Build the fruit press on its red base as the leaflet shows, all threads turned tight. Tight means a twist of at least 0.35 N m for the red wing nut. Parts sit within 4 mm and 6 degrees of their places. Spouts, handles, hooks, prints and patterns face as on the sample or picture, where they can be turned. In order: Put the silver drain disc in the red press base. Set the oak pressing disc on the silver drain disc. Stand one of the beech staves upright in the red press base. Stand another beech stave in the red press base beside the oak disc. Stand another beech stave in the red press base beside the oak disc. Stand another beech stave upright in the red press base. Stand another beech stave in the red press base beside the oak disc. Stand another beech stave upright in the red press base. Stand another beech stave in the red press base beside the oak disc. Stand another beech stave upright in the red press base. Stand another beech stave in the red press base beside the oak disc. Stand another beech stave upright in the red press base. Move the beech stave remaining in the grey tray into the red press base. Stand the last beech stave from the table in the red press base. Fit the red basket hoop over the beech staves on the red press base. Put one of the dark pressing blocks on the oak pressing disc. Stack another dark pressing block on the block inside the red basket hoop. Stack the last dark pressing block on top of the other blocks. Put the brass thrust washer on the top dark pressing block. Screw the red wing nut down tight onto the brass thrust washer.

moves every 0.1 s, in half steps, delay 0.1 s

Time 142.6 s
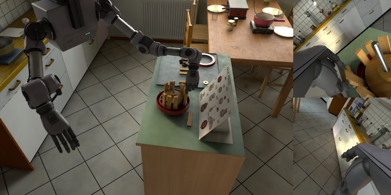C542 R421685399500600500572500430096t515488623i526605624m505606625r484606622l460602603e368691463 L563740528501600494523506597012t515473624i522437625m505456566r488458558l472461553e499692588

hold
hold
L500496500t501494499i499505499
L498492499r500501501
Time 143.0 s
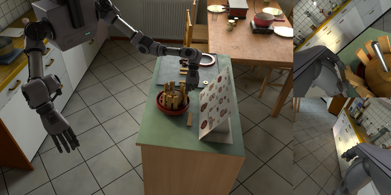C542 R421685399500600500572500430096t515488623i526605624m505606625r484606622l460602603e368691463 L563740528501600494523506597012t515473624i522437625m505455565r488457558l472461552e499692588

L497492501502498501500l500500501
L499498502503498499500
L499504502503498499500
L500508500
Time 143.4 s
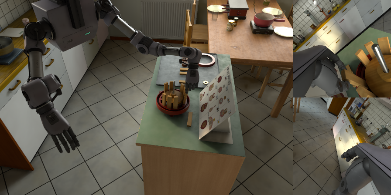C542 R421685399500600500572500430096t515488623i526605624m505606625r484606622l460602603e368691463 L563739529502600495522505597012t515473624i522436626m505455565r488458558l472461553e498692588

L500510500
L500510500
L500500500
L500500500t501493499i499507498
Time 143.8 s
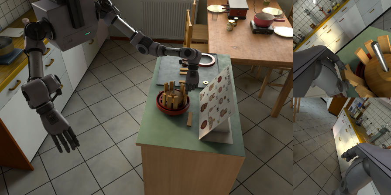C542 R421685399500600500572500430096t515488623i526605624m505606625r484606622l460602603e368691463 L563740529502600495521504598012t515473624i522436626m505455565r488458558l472461553e498692588

hold
hold
L500502500
hold
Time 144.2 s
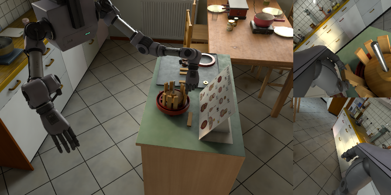C542 R421685399500600500572500430096t515488623i526605624m505606625r484606622l460602603e368691463 L563740529502600495521504598012t514473624i522436626m505455565r488458558l472461553e498692587

Lt502494499i500506498l500500499
L501498498
L501494498
L501492498500498500500l500500501
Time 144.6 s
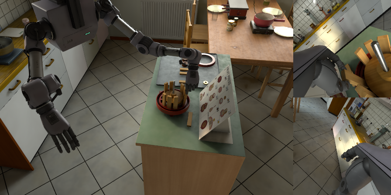C542 R421685399500600500572500430096t515488623i526605624m505606625r484606622l460602603e368691463 L563740529502600495521504598012t515473625i522437626m505455565r488458558l472461553e498692587

L500492500503498499500l500500501
L500498500503498499500
L498506499
L498510499
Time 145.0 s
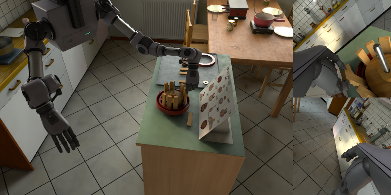C542 R421685399500600500572500430096t515488623i526605624m505606625r484606622l460602603e368691463 L563739528502600496520503598012t515473625i522437626m505455565r488458558l472461553e498692587

L500512500
L500510500
L500498500t501493498
hold
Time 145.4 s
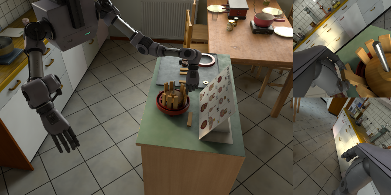C542 R421685399500600500572500430096t515488623i526605624m505606625r484606622l460602603e368691463 L564740528502600496520503598012t515473625i522437625m505455565r488458558l472461553e498692587

hold
Ll500500499
L500500500
hold
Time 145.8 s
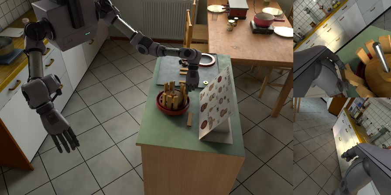C542 R421685399500600500572500430096t515488623i526605624m505606625r484606622l460602603e368691463 L563740528502600496520503598012t515473624i522437625m505455565r488458558l472461553e498692587

L500498500t501494499
L500494500l500500501
L497494501500502500500
L497496503500504500500
L497502503
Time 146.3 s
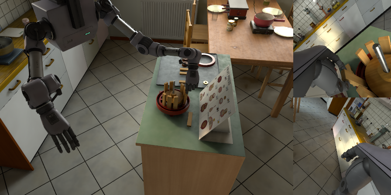C542 R421685399500600500572500430096t515488623i526605624m505606625r484606622l460602603e368691463 L563739528502600496521503598012t515473624i522437625m505455565r488458558l472461553e498693587

L499508502500502500500
L498510499
L498510499
L497510501
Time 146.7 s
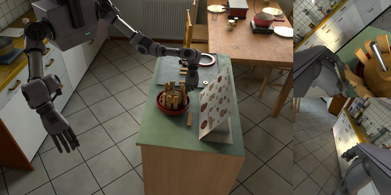C542 R421685399500600500572500430096t515488623i526605624m505606625r484606622l460602603e368691463 L563741529502600496522503597012t515473624i522437625m505455565r488458558l472461553e498693587

L497510503
L495508502
L495510502
L497510501
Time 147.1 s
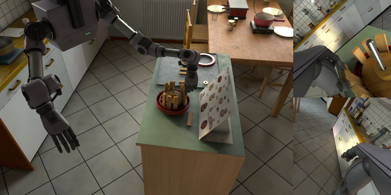C542 R421685399500600500572500430096t515488623i526605624m505606625r484606622l460602603e368691463 L562743529502600496522503597012t515473624i522437625m505455565r488458558l472461553e497694588

L497510501
L497506501
L497504501
hold
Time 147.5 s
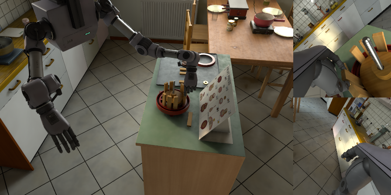C542 R421685399500600500572500430096t515488623i526605624m505606625r484606622l460602603e368691463 L561744529502600496522503597012t515473624i522437625m505455565r488458558l472461553e496695588

hold
L500502500t501497499i500503499
Lt500501500i500501500
L500502500i500499500
L500498500
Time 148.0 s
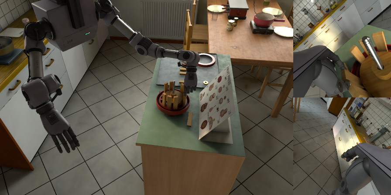C542 R421685399500600500572500430096t515488623i526605624m505606625r484606622l460602603e368691463 L561745529502600496522503597013t514474624i522436626m505455565r488458558l472461553e496695588

L500480500t500501500i500499500
L500460504i500499500
L504456532498498495500t500505500i500495500
L506468568496496490500t500504500m500501504r500501504l500501503
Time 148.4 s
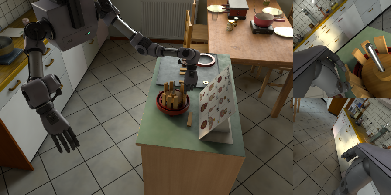C542 R421685399500600500572500430096t515488623i526605624m505606625r484606622l460602603e368691463 L561739530503600496522503597015t514475624i522435626m505455565r488458558l472461553e496695589

L507486601495496485500t500502500m500500506r500501505l500501504
L510496615495496485500i500498500m500500506r500501505l500501504
L507506621495494485500t501500500m500500505r500500504l500501503
L508512625494492484500m500501503r500500503l500501502
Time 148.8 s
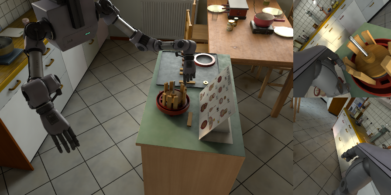C542 R421685399500600500572500430096t515488623i526605624m505606625r484606622l460602603e368691463 L564736551514599493519504598020t514478624i523430626m505456571r489460564l473462557e495701611

L507524621494494484500
L506534618495494485500l500500501
L502552607495492485500
L496566601495492485500
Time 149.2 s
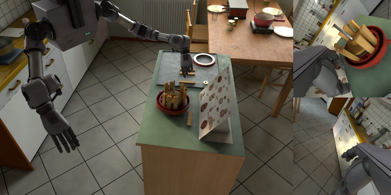C542 R421685399500600500572500430096t515488623i526605624m505606625r484606622l460602603e368691463 L565742576526596491515505599020t515478624i523430626m505457574r489460566l473462559e491696643

L495576600497492486500
L496572596497490486500
L497568599497490486500m500500501
L499564606498490488500
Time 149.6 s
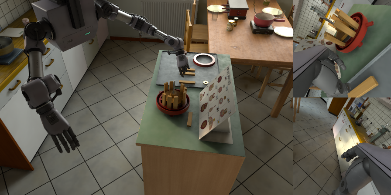C542 R421685399500600500572500430096t515488623i526605624m505606625r484606622l460602603e368691463 L565757597536593491508507599020t515478624i523429626m505457574r489460566l473462559e485688661

L501554605498490488500
L501548605498488488500
L501536585499490491500
L502526557501494494500
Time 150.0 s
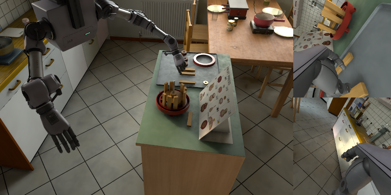C542 R421685399500600500572500430096t515488623i526605624m505606625r484606622l460602603e368691463 L565768620545589493501508600020t515478624i523429626m505457575r489460566l473462559e483682668

L501514529
hold
L500500500500500500500
hold
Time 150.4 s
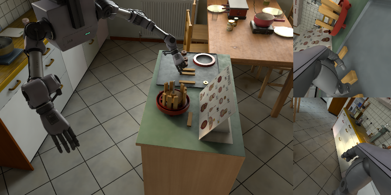C542 R421685399500600500572500430096t515488623i526605624m505606625r484606622l460602603e368691463 L565771625547588494499508600020t515478624i523429626m505457575r489460566l473462559e482681669

hold
hold
L499518502500502500500t500499500i500501500
L497532503t500496500i500505500
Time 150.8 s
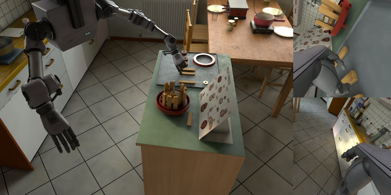C542 R421685399500600500572500430096t515488623i526605624m505606625r484606622l460602603e368691463 L565771625547588494500508600020t515478624i523429626m505457575r489460566l473462559e482681669

L496526500499502502500t500495500
L500510500t500495500i500505500
L502508501t500496500i500506500
L500512500t500496500
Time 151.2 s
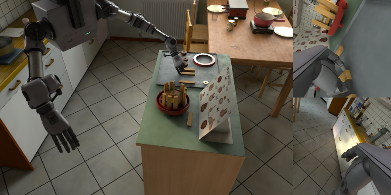C542 R421685399500600500572500430096t515488623i526605624m505606625r484606622l460602603e368691463 L565775625546588492501508600014t515474624i522434626m505457575r489460566l473462559e482686666

L499512502t500495500i499506500
L500510504t501497499i500503499m500500499
L505486504t501497499i500503499m500500498r500500498l500500499
L512456503m500500497l500500498
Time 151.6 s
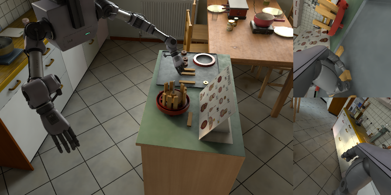C542 R421685399500600500572500430096t515488623i526605624m505606625r484606622l460602603e368691463 L565775625546588492501509600012t515473625i522436626m505457574r489460566l473462559e482686666

L529426497m500500497r500500497
L544416493l500500498
L560422491
L574432490
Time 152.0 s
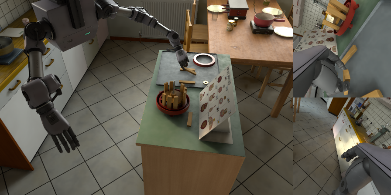C542 R421685399500600500572500430096t515488623i526605624m505606625r484606622l460602603e368691463 L572760624546588493501508600012t515473624i522436626m505457571r489460563l473462557e486676670

L587450489
L590466488
L571470487
L545472491
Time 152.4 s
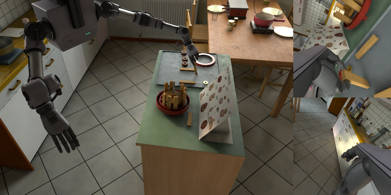C542 R421685399500600500572500430096t515488623i526605624m505606625r484606622l460602603e368691463 L590750622546589492501508600012t515473624i522436626m505457571r489460563l473462557e494680658

L525480498
hold
hold
hold
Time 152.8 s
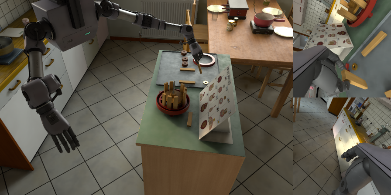C542 R421685399500600500572500430096t515488623i526605624m505606625r484606622l460602603e368691463 L594747621546589493501508600012t515473624i522436626m505457571r489460563l473462557e498681651

L493486480501488503500t500496499i500505499m500500499r500500499
L486474457501476509500t500495499m500500498l500499499
L478466428500464515500t500494499i500506498m500500497r500499498l500499498
L482462405497456516500t501493499i500506498r500499498
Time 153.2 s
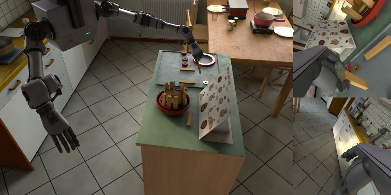C542 R421685399500600500572500430096t515488623i526605624m505606625r484606622l460602603e368691463 L592744616542591499489507599012t514473624i522436626m505457570r489460562l473462556e495681656

L480460389495452517500m500499498r500499498l500499498
L479462385495448517500i499507498m500499498r500500498
L476462388493444517500t501491498i499508498r500500498l500499498
L467466395491444516500t501490498i499509498m500500497r500499498
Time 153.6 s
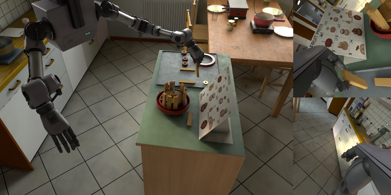C542 R421685399500600500572500430096t515488623i526605624m505606625r484606622l460602603e368691463 L587736593529595509455506589011t514473624i522437625m505456567r488459559l472461554e492690650

L450470403491446516500t502489497i499511497r500499498l500499498
L434474409490446513500t502488497i499512496m500500497r500499498
L421482425489448511500t503487496i499513495
L409492438488446512500t503487497l500500499
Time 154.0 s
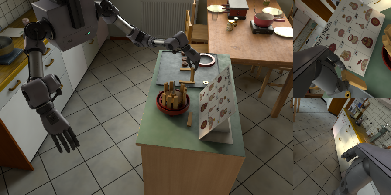C542 R421685399500600500572500430096t515488623i526605624m505606625r484606622l460602603e368691463 L575730573515598510423505564011t513472624i522437626m505456564r488457557l472460552e487704631

L405508449487448510500r500500499
L408522455488450508500
L430534466491460507500
L460536476493472506500
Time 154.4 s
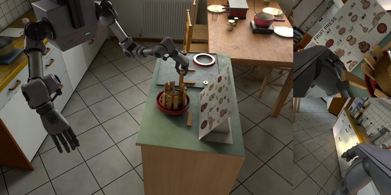C542 R420685399500600500572500430096t515488623i526605624m505606625r484606622l460602603e368691463 L555732562506600504405504531011t513472624i522437625m505456563r488457556l472460551e473716615

L482528490497484503500
L494512498t503488497i499510497
Lt503492498i500506498
Lt503494499i500505499m500500501r500500501l500500501
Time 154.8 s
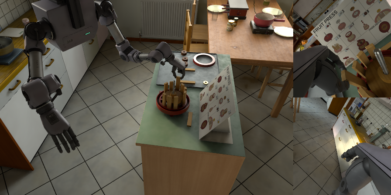C542 R421685399500600500572500430096t515488623i526605624m505606625r484606622l460602603e368691463 L551736560504600502402503521011t513472624i522437625m505456563r488457556l472460551e465720609

Lm500500502r500500502l500501501
hold
Lt501494499m500500502r500501502l500501501
L502500501
hold
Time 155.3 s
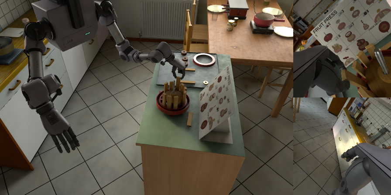C542 R421685399500600500572500430096t515488623i526605624m505606625r484606622l460602603e368691463 L552736560504600502402503521012t515473625i522436626m505456565r488458558l472461552e466720609

hold
hold
L496510498500502500500
L493518495
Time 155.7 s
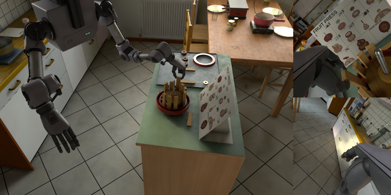C542 R421685399500600500572500430096t515488623i526605624m505606625r484606622l460602603e368691463 L552736560504600502402503521012t515473625i522436626m505456566r488458559l473461553e466720609

L493516495500502500500
hold
hold
hold
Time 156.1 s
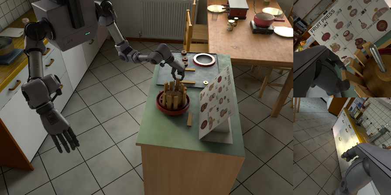C542 R421685399500600500572500430096t515488623i526605624m505606625r484606622l460602603e368691463 L551739559504600502403503523012t515473625i522436626m505456566r488458559l473461553e464720609

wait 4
L501500498499500497500
L501502498
L500506500499500497500
L502510501
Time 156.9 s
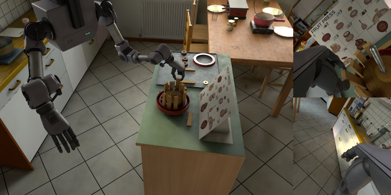C542 R421685399500600500572500430096t515488623i526605624m505606625r484606622l460602603e368691463 L551739559505600502403505523012t515473625i522436626m505456566r488458559l473461553e464720609

L500510500
L500510500
L499500502t501492498i500508498
Lr500500499
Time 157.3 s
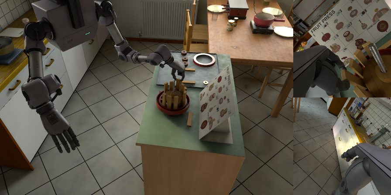C542 R421685399500600500572500430096t515488623i526605624m505606625r484606622l460602603e368691463 L551740559506600501403506523011t515472625i522436626m505456566r488458559l473461553e463721610

Lm500500499
Lr500499499
hold
hold
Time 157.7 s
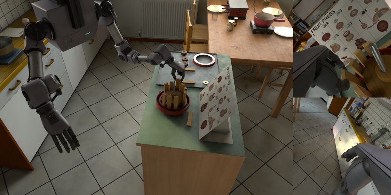C542 R421685399500600500572500430096t515488623i526605624m505606625r484606622l460602603e368691463 L551740559506600501403505523011t514472624i522436626m505456565r488458558l473461553e463721610

L501500503t501494499i499507498
L500496504497498501500m500500501
L498492504495498502500r500501501
L498496504494498504500
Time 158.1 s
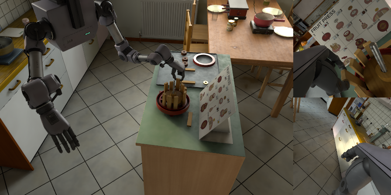C542 R421685399500600500572500430096t515488623i526605624m505606625r484606622l460602603e368691463 L551740560506600501403505522011t514473624i522436626m505456565r488458557l473461553e463720611

L500502504494498504500
L499508502
L500510500
L500510500
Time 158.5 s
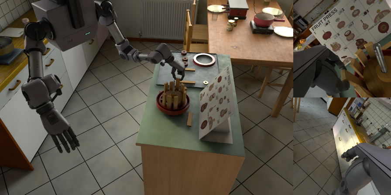C542 R421685399500600500572500430096t515488623i526605624m505606625r484606622l460602603e368691463 L551740560503600497402504521012t514473625i522437626m505456566r488459558l473461553e464720613

L500500500t502493498
Lt502492498i499508498
Lm500500499
Lr500499499
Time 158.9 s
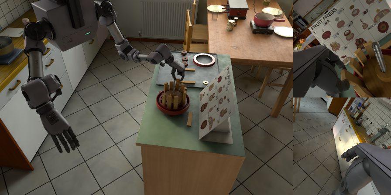C542 R421685399500600500572500430096t515488623i526605624m505606625r484606622l460602603e368691463 L551740560503600497402504521011t514472624i522437626m505456566r488459558l473461553e464720613

hold
hold
Lt502494499i500506498
L500496500
L500492500m500500501r500501501
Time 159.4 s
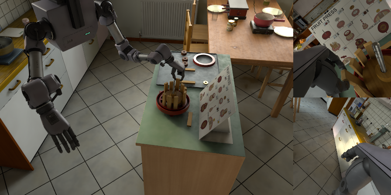C542 R421685399500600500572500430096t515488623i526605624m505606625r484606622l460602603e368691463 L551740560503600497402504521011t514472624i522437626m505456565r488458557l473461553e464720613

L501492498
L501496498499498497500
L501502498
L500508500500498500500
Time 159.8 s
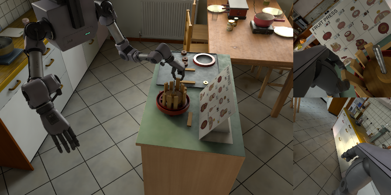C542 R421685399500600500572500430096t515488623i526605624m505606625r484606622l460602603e368691463 L551739560504600497402505520012t515473624i522437626m505456566r488459558l473461553e464720613

L500512500
L500512500
L499512497
L499500502t501492498i500507498
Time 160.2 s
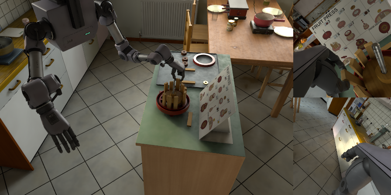C542 R421685399500600500572500430096t515488623i526605624m505606625r484606622l460602603e368691463 L551741560504600497402505519012t515473624i522437625m505456566r488459558l473461553e463720612

Lm500500499
Lr500499499
hold
hold
